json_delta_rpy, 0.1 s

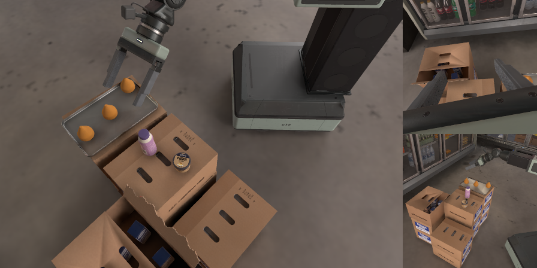R 635 612 857, 45 67 -59, 83 -55 1, 90. Camera 422 1033 1408, 2 -49 -87, -100 -3 -1

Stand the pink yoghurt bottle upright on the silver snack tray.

{"arm": {"position": {"x": 0.1, "y": 0.1, "z": -9.4}}}
